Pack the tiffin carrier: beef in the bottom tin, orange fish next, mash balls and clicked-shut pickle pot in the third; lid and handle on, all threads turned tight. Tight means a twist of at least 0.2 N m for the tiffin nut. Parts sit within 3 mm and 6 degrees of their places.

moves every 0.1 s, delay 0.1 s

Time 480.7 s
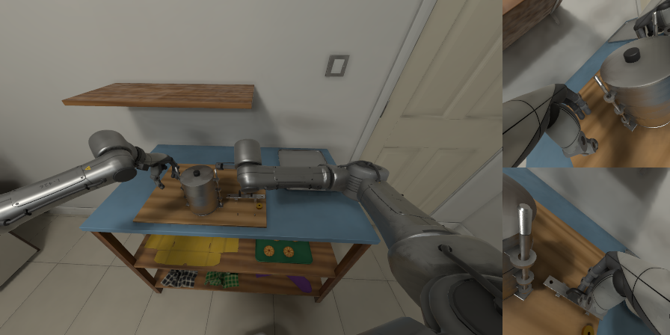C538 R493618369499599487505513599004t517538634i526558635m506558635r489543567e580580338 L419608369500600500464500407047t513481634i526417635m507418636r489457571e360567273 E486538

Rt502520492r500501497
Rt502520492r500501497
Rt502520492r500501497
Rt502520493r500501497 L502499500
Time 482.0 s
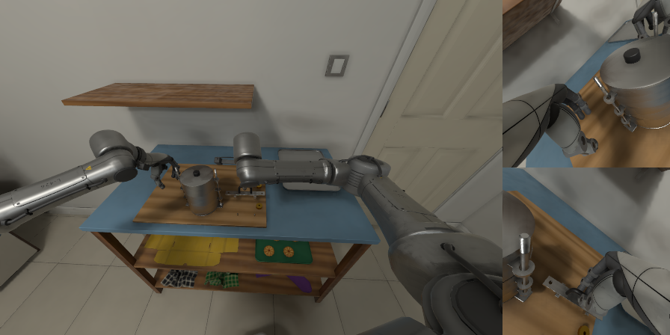C538 R493611369499599487505513599004t517538634i526558636m507559635r489546560e580576339 L420608369500600500464500407047t513481634i526417635m507418636r489457571e360567273 E486538

R485438510t501520493e486437512
R483439511t501520493e481444509
R484444509500501500500t501520493e481447505
R481455502t501520493e479457503
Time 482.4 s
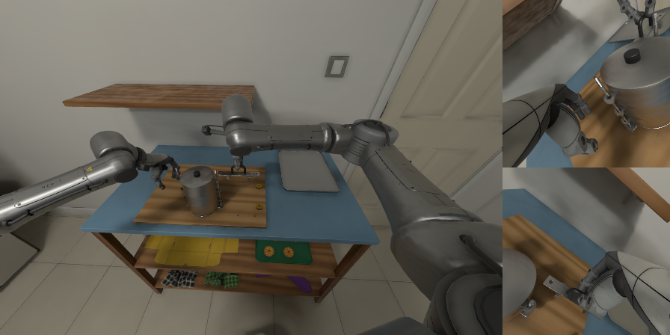C538 R486588373499599487505513599004t517538634i526558636m507559635r489546560e575552344 L420608369500600500464500407047t513481634i526417635m507418636r489457571e360567273 E486538

R476463495t501520493e474466502
R466469487t501520492e466466501
R456470480t501520492e457460498
R451470478t501520492e452459495
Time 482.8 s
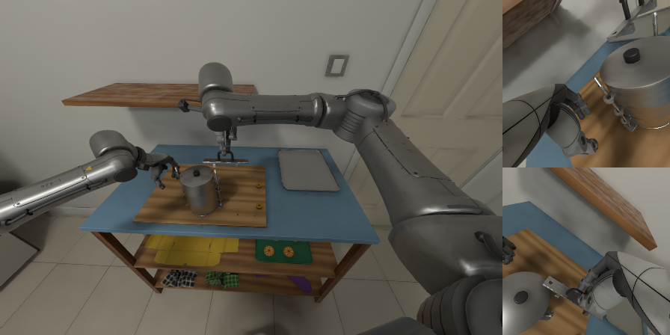C538 R474573371499599487506513599003t517539634i526558636m507559635r489546560e564535345 L420608369500600500464500407047t513481634i526417635m507418636r489457571e360567273 E486538

R451474476500501500500t501519493e451470493
R459484479t501519493
R470494484t501519493
R483504491t501519493
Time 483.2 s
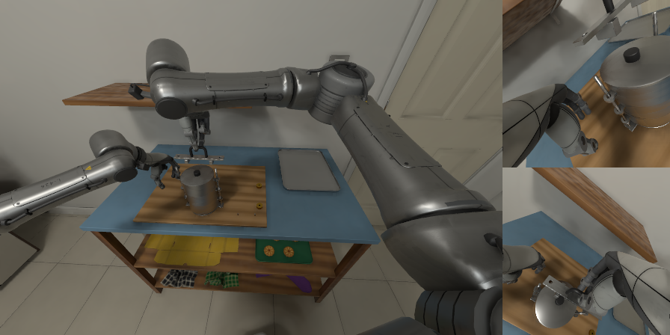C538 R456564362500599487507513599003t517539634i526558636m507559635r489546560e546521343 L420608369500600500464500407047t513481634i526417635m507418636r489457571e360567273 E486538

R493511496t501519493
R499511498t501519493
Rt501519493
R501500499t501519493
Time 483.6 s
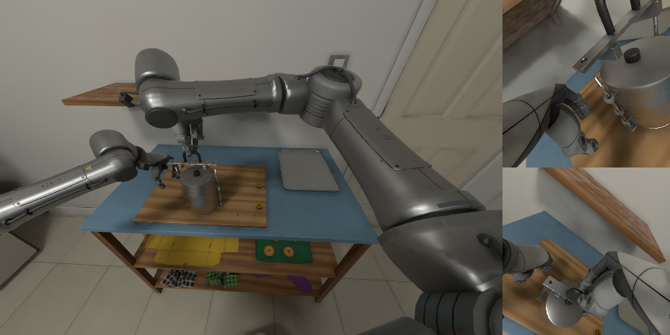C538 R452568361500599487507513599003t517539634i526558636m507559635r489546560e540523342 L420608369500600500464500407047t513481634i526417635m507418636r489457571e360567273 E486538

Rt501519493
Rt501519493
Rt501519493
Rt501519493
Rt501519493
Rt501519493
R503499499t501519493
Rt501519493
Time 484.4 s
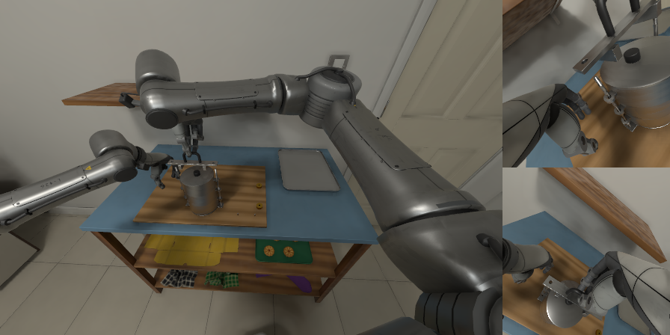C538 R452568361499599487507513599003t517539634i526558636m507559635r489546560e540524342 L420608369500600500464500407047t513481634i526417635m507418636r489457571e360567273 E486538

R502498499t501519493
Rt501519493
Rt501519493
R501500499t501519493
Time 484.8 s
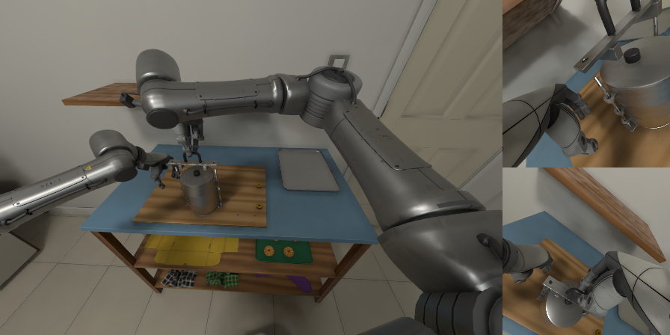C538 R452568361499599487507513599003t517539634i526558636m507559635r489546560e541524343 L420608369500600500464500407047t513481634i526417635m507418636r489457571e360567273 E486538

R502505500500501500500t501519493
R502510501500502499500t501519493
R502511502500502499500t501519493
R501509501500502500500t501519493
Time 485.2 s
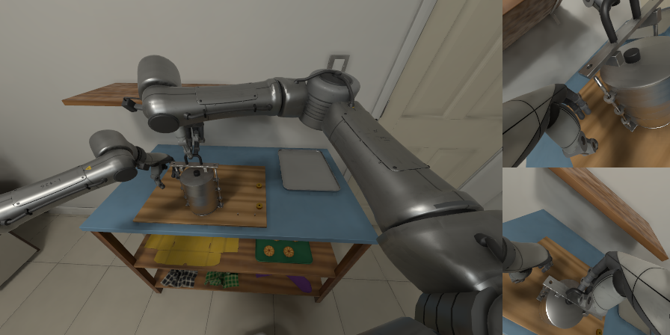C538 R452571361500599487508513599003t517539634i526558636m507559635r489546560e540525343 L420608369500600500464500407047t513481634i526417635m507418636r489457571e360567273 E486538

R501508499t501519493
R501507498t501519493m499492496
R501507499t501519493
R501507499t501519493
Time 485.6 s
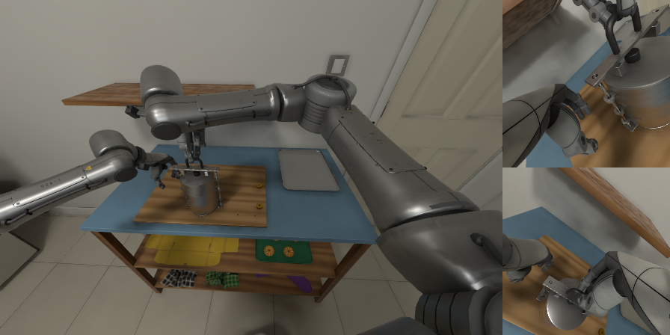C538 R452575361500599487510513599003t517539634i526558636m507559635r489546560e540527343 L420608369500600500464500407047t513481634i526417635m507418636r489457571e360567273 E486538

R502505499t501519493
Rt501519493
Rt501519493
Rt501519493
R501499499t500515495i498491496m499494497
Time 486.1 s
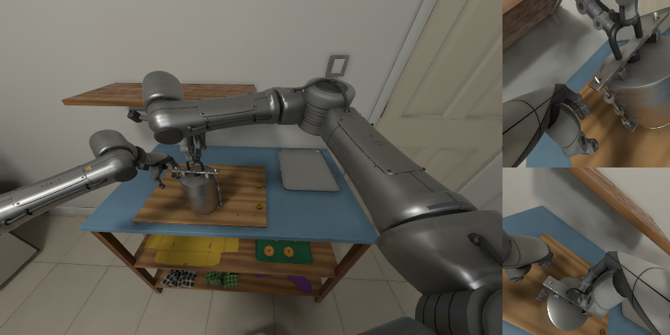C538 R452577362500599487510513599004t517539634i526558636m507559635r489546560e540529344 L420608369500600500464500407047t513481634i526417635m507418636r489457571e360567273 E486538

R501498499t500505499i499497499m500498499
Rt500499500i500501500m500501500
hold
R501497499i500501500m500501500
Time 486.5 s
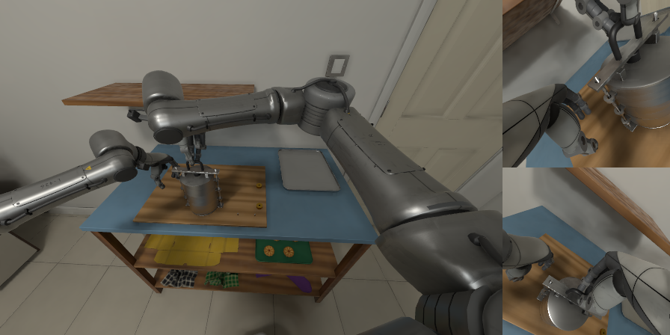C538 R452577361500599487510513599006t516537634i526559636m507560635r489546560e540529344 L420608369500600500464500407047t513481634i526417635m507418636r489457571e360567273 E486538

R501489499t500500499i500501500m500501500
R502482499500499500500t500497500i500503500m500503500
R503480500501497500500t499493500i500508500m500508500r500499503
R506485501501493500500t498491500i500512499m500511500r500499506e508491499
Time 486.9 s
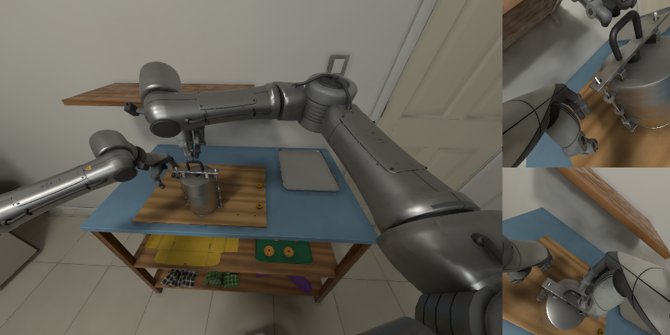C538 R452573361500599487509513599008t516537634i526560636m507561635r489546560e540527343 L420608369500600500464500407047t513481634i526417635m507418636r489457571e360567273 E486538

R512496504502486500500t498489500i500513499m500512500r500499506
R520504508502478500500t498489500i500512500m500512500r500499506
R524509509503470501500t498489500i500511500m500511500r500499505
R524508509503464502500i500508500r500499504
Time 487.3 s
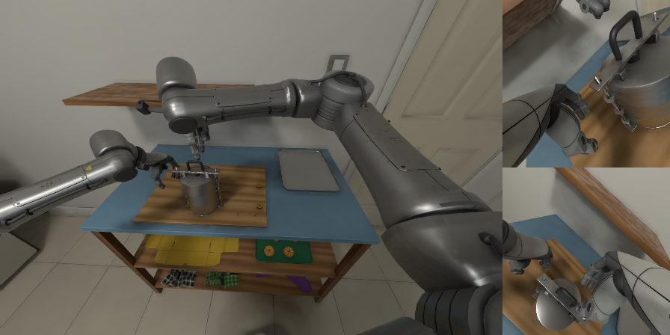C538 R458571364503599490485510598038t514523634i526577635m507577635r489545568e548526344 L420608369500600500464500407047t513481634i526417635m507418636r489457571e360567273 E486538

R523507508503459503500t499497500
R521506508503456503500t500501500e549519498
R521507508503456504500t500501500r500499501e546517495
R520506507503458504500
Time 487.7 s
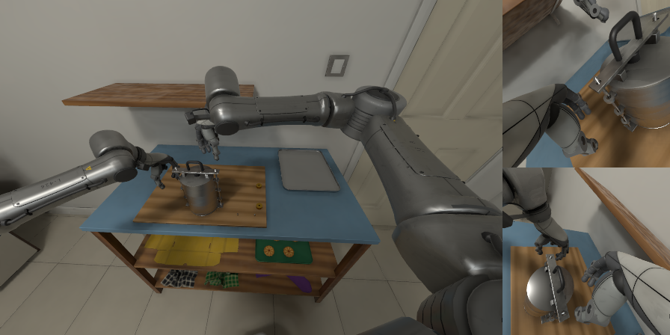C538 R465575367504600496438506579048t513518634i526583635m507582635r489544571e568533344 L420608369500600500464500407047t513481634i526417635m507418636r489457571e360567273 E486538

R518505506502467504500
R513503505501477503500
R507502503500488502500
hold
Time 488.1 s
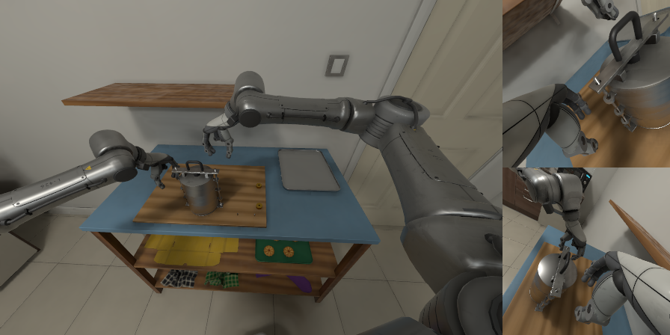C538 R472577371500600501408500538048t513519634i526583635m507582635r489543571e581538342 L419607369500600500464500407047t513481634i526417635m507418636r489457571e359567273 E486538

hold
hold
hold
hold
L504490497500499500500
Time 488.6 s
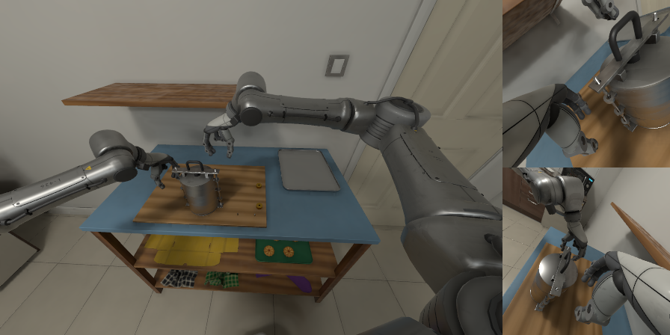C538 R472577371500600501407499537048t513519634i526583635m507582635r489543571e582538342 L420608369500600500464500407047t513481634i526417635m507418636r489457571e360567273 E486538

L508479494
L514463490500497500500
L520452487500496500500
L529444486500494500500
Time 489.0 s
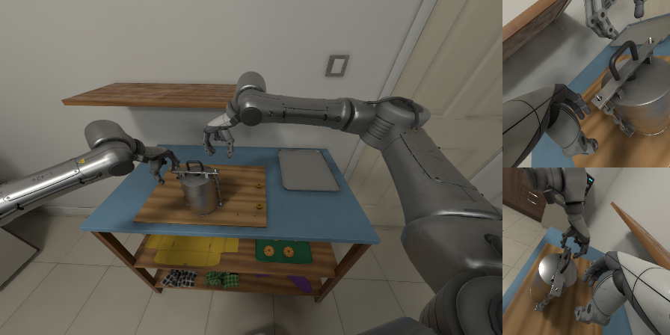C538 R472577371500600500407500537048t513519634i526583635m507582635r489543571e582538342 L424597366500600500467500406047t513481634i526417635m507418636r489457571e360563274 E486538

L537444485500493500500
L548449484500492500500
L556460481499491500500
L560473477499489500500e531480536
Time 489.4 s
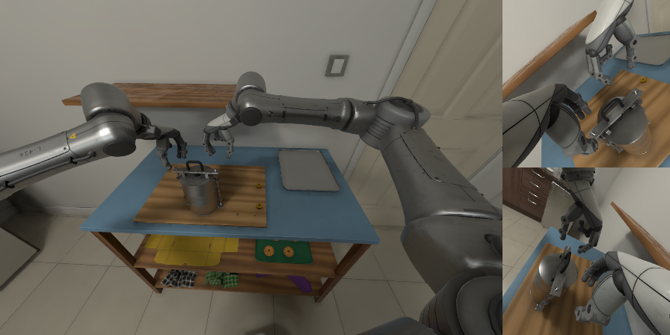C538 R472577371500600500407500537048t513519634i526583635m507582635r489543571e582538342 L440576360500600501477501403047t513481634i526417635m507418636r489457571e364553282 E486538

L560486473500489500500e536484535
L558501472500489500500
L555515474499489500500
L553529481499490500500
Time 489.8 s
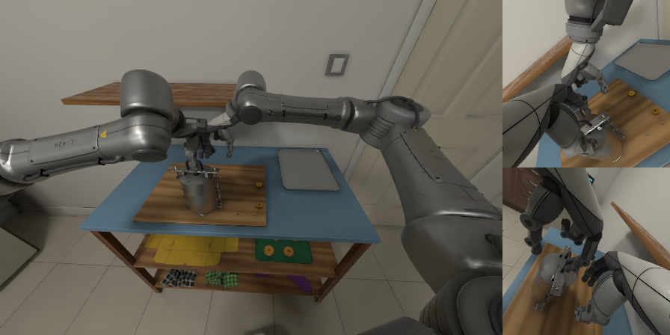C538 R472576371500600500407500537048t513519634i526583635m507582635r489543571e581538342 L464572350500600501494501400047t513481634i526417635m507418636r489457571e378545296 E486538

L552541489500491500500
L549549499500492500500
L546553507500494500500
L542554513500495500500
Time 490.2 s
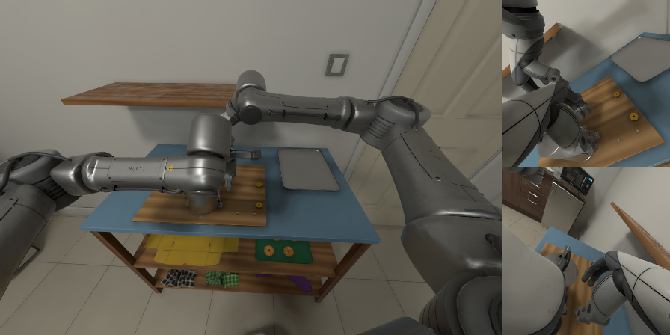C538 R472576371500600500407500537048t513519634i526583635m507582635r489543571e581538342 L482586347500600500505500400047t513481634i526417635m507418636r489457571e397553309 E486538

R500499498 L539554516500495499500e540531510
L536552517501496499500e538527507
L533547516501497499500
L525536512501498499500
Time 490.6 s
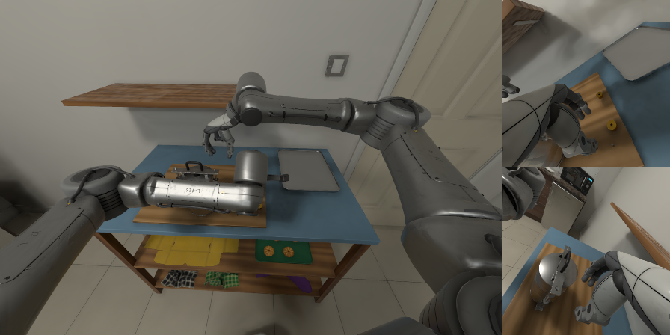C538 R472577371500600500407499538048t513519634i526583635m507582635r489543571e581538341 L499610353499600499512500401047t513481634i526417635m507418636r489457571e415567314 E486538

L516523507
L506511503
hold
hold
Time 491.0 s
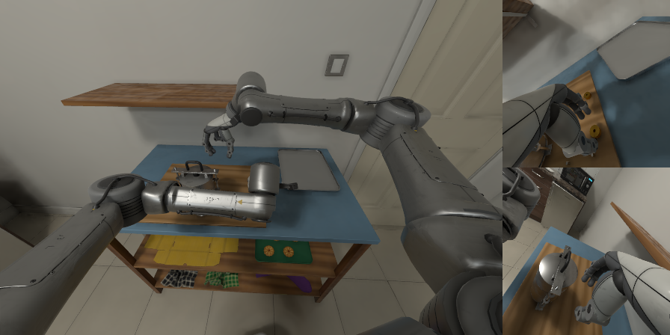C538 R472577371500600500407499538048t513519634i526583635m507582635r489543571e581538341 L507621356500600500514500401047t513481634i526417635m507418636r489457571e423573314 E486538

L499499499500500500500
L500499499
hold
hold
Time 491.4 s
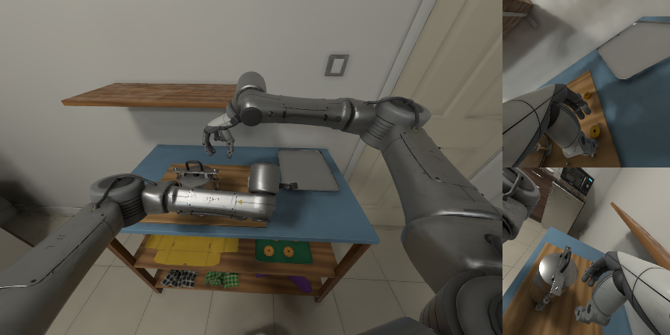C538 R472577371500600500407499537048t513519634i526583635m507582635r489543571e581538341 L507621357500600500514500401047t513481634i526417635m507418636r489457571e423573314 E486538

hold
L498499499
L498499499
hold
hold
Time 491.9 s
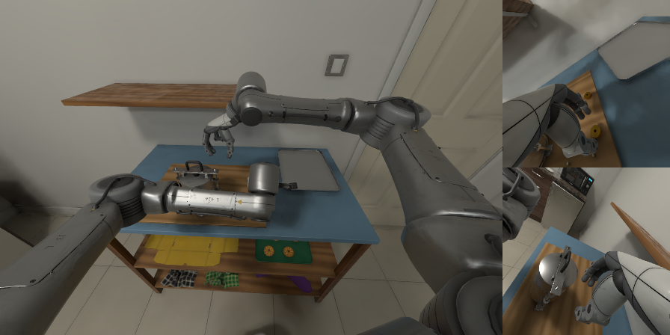C538 R472577371500600500407499537048t513519634i526583635m507582635r489543571e581538341 L507621357500600500514500401047t513481634i526417635m507418636r489457571e423573314 E486538

R504505501 L499506498t501496500i500503500m500504500
R511513503 L498514498t501494500i500505500m500506500
R521525507 L499519498
R528535510 L499518499t501495500i500505500m500506500
R535543513 L500511499t501496500i500505500m500506500
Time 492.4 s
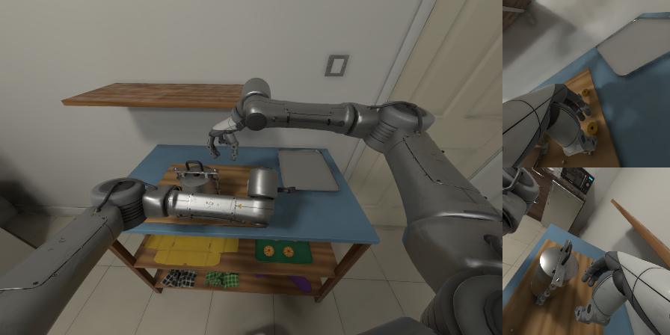C538 R475581372500600501407499538048t513519634i526583635m507582635r489543571e586541340 L506625357500600500514500401039t514477634i526421635m507422636r489457571e423576314 E486538

R538546514e528522489 Lt501496500i500505500m500506500
R540548514499500499500e527520487 Lt501496500i500505500m500506500
R539548514e524520487 Lt501496500i500505500m500506500
R536545514 Lt501496500i500505500m500506499
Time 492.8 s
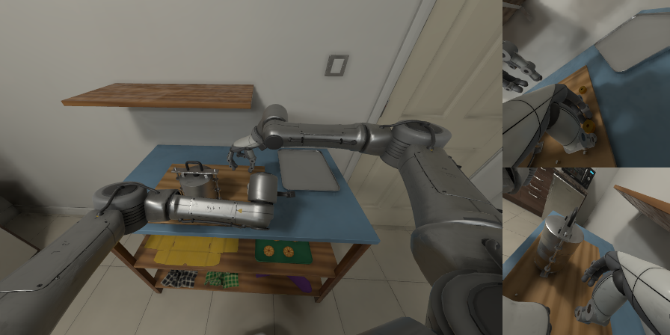C538 R492602379500600500407500537048t513519634i526583635m507582635r489543571e597550336 L506629356500600500514500401027t515472634i526427635m507430636r489457571e423578313 E486538

R532539512 Lt501496500i500505500m500506499
R524530508 Lt500501500i500505500m500501499
R516519505 Lt500501500i500505500
R507508502 Li500505500
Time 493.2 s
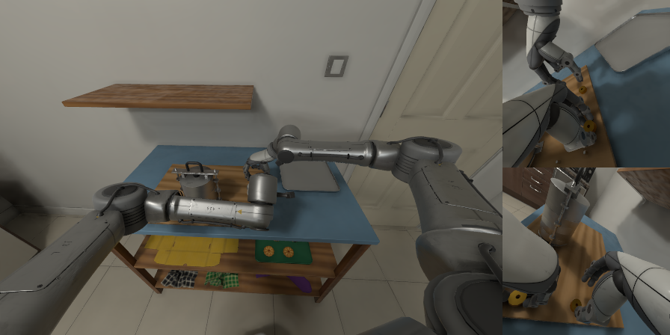C538 R506619384500600499407500537048t513519634i526583635m507582635r489543571e604558331 L506630356500600500514500401020t515470635i526433636m507434636r489457571e422578313 E486538

Lt501493499i500501500m500502500
L499499499t501487497i499502499m500505499r500499498
Lt502484496i499503498m500506498r500500497
L499498499t501489497m500505498r500500497
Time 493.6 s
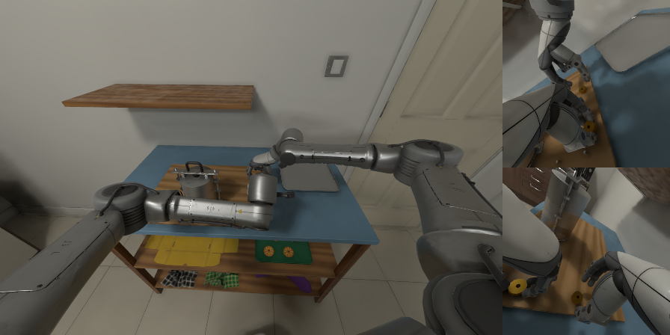C538 R508622385500600499407500537048t513519634i526583635m507582635r489543571e605559330 L506629356500600500514500401019t515469635i526434636m507434636r489457571e422578313 E486538

L499496499t501491498r500500497
L499489499t501491498r500500497
L499480498t501491498r500500497
L496472497500499500500e497486504
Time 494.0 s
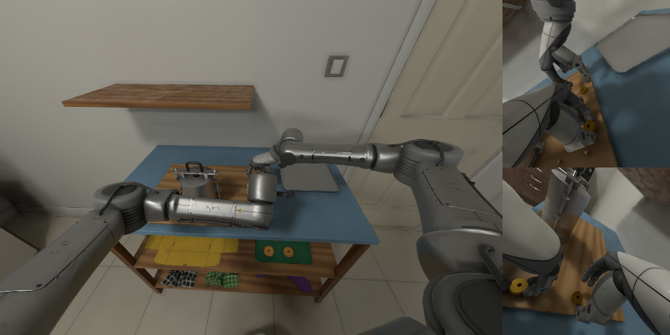C538 R508622385500600499407501537048t513519634i526583635m507582635r489543571e605559330 L506628356500600500514500401018t515469634i526434635m507434636r489456567e422577313 E486538

L490467494500498500500t501491498r500499497e492482504
L477463488500496500500e481481501
L464459483500495500500t501489497i499505498m500506497r500499497e468477497
L456455479500493500500t501488497i499506498m500507497e463454497
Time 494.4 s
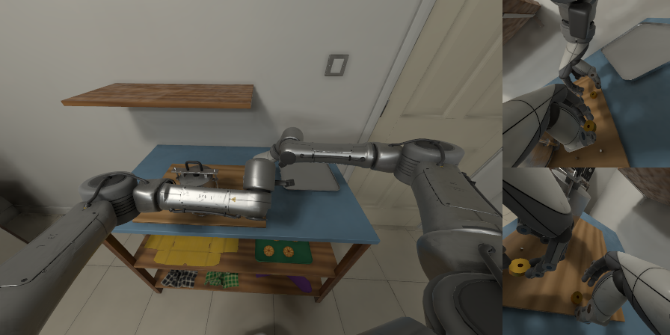C538 R508621385500600499407500537048t513519634i526583635m507582635r489543571e605559330 L503616355500600500516500401018t515469634i526434635m507434636r489456564e418570314 E486538

L455452478500492500500t501486496r500499498e461429495
L453450480499491501500t501486496e462416488
L451451484499491501500t501487496r500499499e460428480
L448454491499492500500t501487496m499507497r500499499e457450473
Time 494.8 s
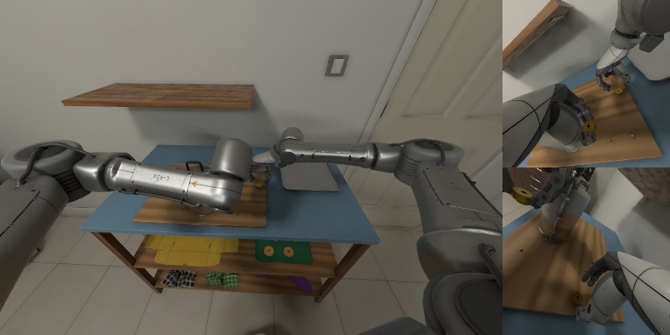C538 R508621385500600499407500537048t513519634i526583635m507582635r489543571e605559330 L484596346500600501528501404018t515468634i526434635m507434635r489455561e402545311 E486538

L444456498499493500500t501487497e455468469
L442461507499494501500t501487497e458478468
L441465515499495501500t501487497
L442473524499496500500t501487496
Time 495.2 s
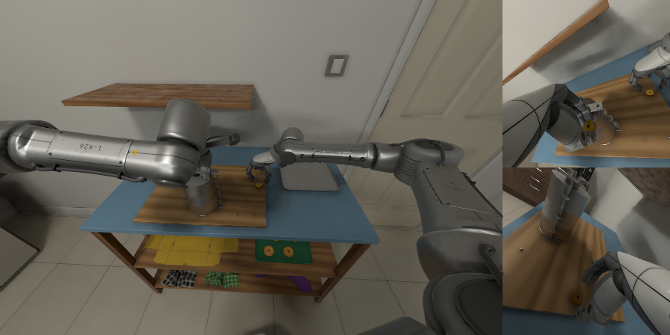C538 R508621385500600499407500537048t513519634i526583635m507582635r489543571e606559331 L462578346500600501537501407018t515468634i526434635m506435635r489454560e384529299 E486538

L445481529500496500500t501487496
L454493529500496501500t501487497
L466502524501497501500t501487497
L480510515501498501500t501487497
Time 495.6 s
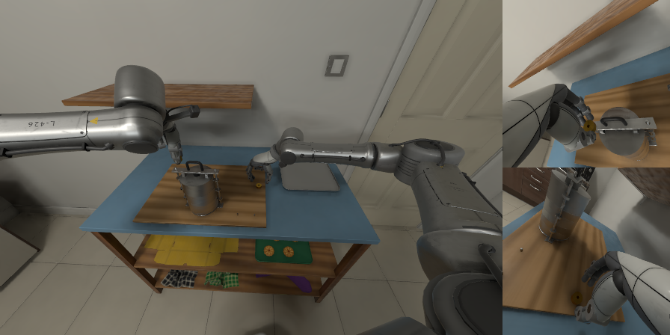C538 R508621385500600499407501537048t513519634i526583635m507582635r489543571e606559331 L440570357501600500542499409017t515468634i526434635m506434635r489454560e373528289 E486538

L491512507501498500500t501487497
L498509501t500491498i499504499m500505498
Lt500491498
Lt500491498
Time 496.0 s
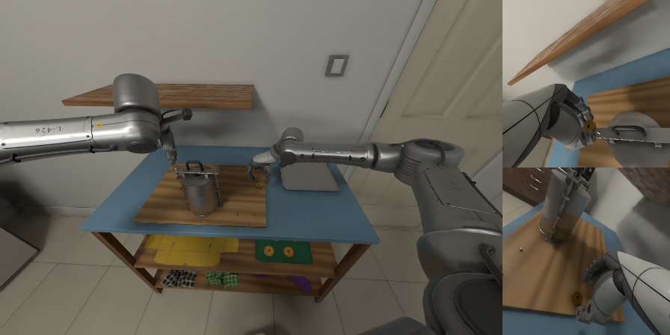C538 R508621385500600499407501537048t513519634i526583635m507582635r489543571e606559330 L434575361500600500545500411018t515469634i526434635m506434635r489454560e371531288 E486538

Lt500491498
Lt500491498
Lt500490498
Lt500490498
Lt500490498
R499499499 Lt500490498
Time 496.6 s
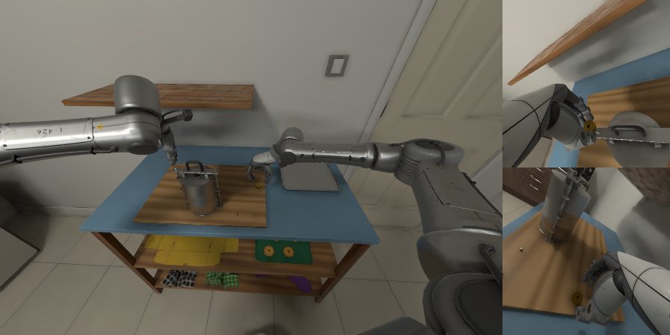C538 R508621385500600499407501537048t513519634i526583635m507582635r489543571e606559330 L435575361500600500545500411018t515469635i526434635m506434635r489454560e371531288 E486538

R498500499 Lt500490498
Lt500490497
R499499498 Lt500490497
Lt500490497
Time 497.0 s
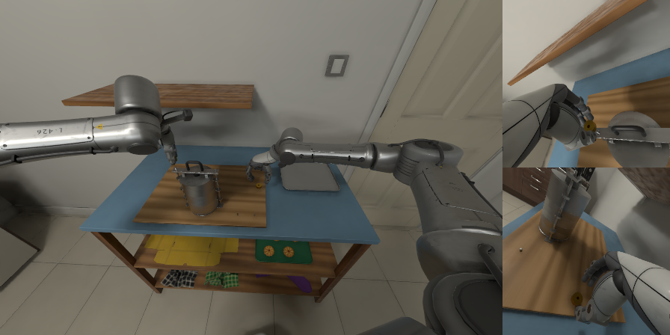C538 R508621385500600499407501537048t513519634i526583635m507582635r489543571e605559331 L435575361500600500545500411018t515469635i526434635m506434635r489454560e371531288 E486538

L500499498t500491498
R500499499e499505500 Lt500491498
Re499519498 Lt500491498m500506498
Re497531497 Lt500490498
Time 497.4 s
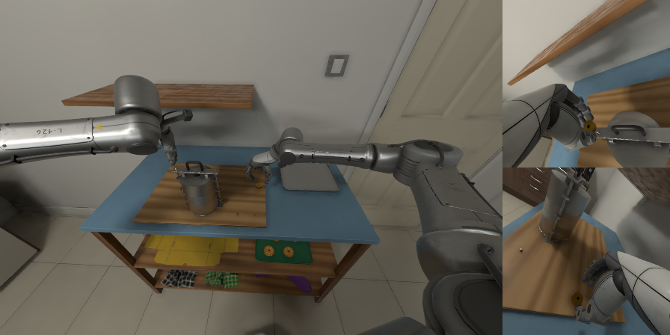C538 R508621385500600499407500537048t513519634i526583635m507582635r489543571e605559330 L435575361500600500545500411018t515469634i526434635m506434635r489454560e371531288 E486538

Re495537496 Lt500490498
Re493538495 Lt500490498
Re490539495 Lt500490497
Re490534495 Lt500490497
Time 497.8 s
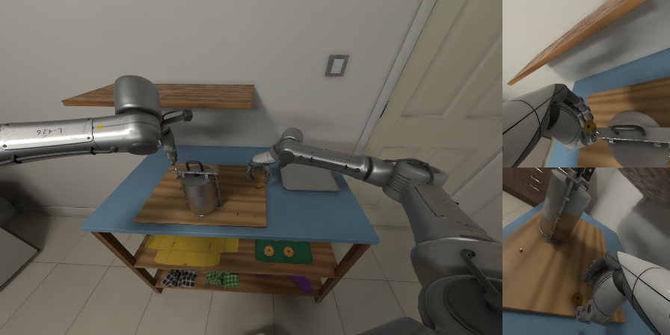C538 R508621385500600499407500537048t513519634i526583635m507582635r489543571e605573328 L435575361500600500545500411018t515469635i526434635m507435635r489454560e371531288 E486538

Lt500490497
Lt500490498
Lt500491498m500506497
Lt500491498
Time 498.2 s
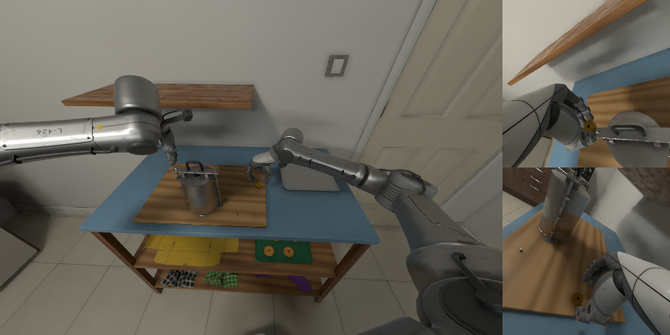C538 R508621385500600499407500537048t513519634i526583635m507582635r489543571e603581327 L435575361500600500545500411018t515469634i526434635m507435635r489454560e371531288 E486538

Lt500490497
R500502499t500503500i500497500m500497500 L500502499t500490498
R500509500501500500500t501505500i500496500m500495500 L500507500500500501500t500490498
R500516500i500496500 L499511500t500490498e502504503
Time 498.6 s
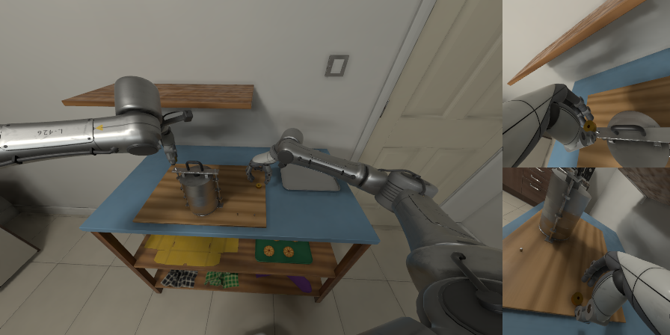C538 R508622385500600500407500537045t514520634i526581635m507581635r489543571e603581327 L435576361500600500545500411018t515469634i526435635m507435635r489454560e371531288 E486538

R500519499t501504500i500496500m500495500 L499511500500500501500t500490497
R499515499t500503500i500496500m500496500 L499509499t500490497
Rt500503500i500496500m500495500 L500507499t500490497
R500501499t500503500i500496500m500495500 L500505499t500490498
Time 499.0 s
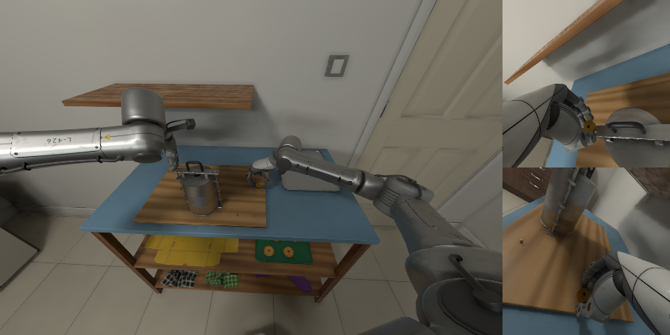C538 R507629385500600500407500537035t514525634i526576635m507575635r489543571e602585326 L434581362499600500545501411018t515469634i526435635m507435635r489454560e371533289 E486538

Rt500503500i500496500m500495500 L500504499t500490498
Rt501503500i500496500m500495500 L500504499t500490498
Rt501503500i500496500m500495500 Lt500490498
Rt501503500i500496500m500495500 Lt500490498
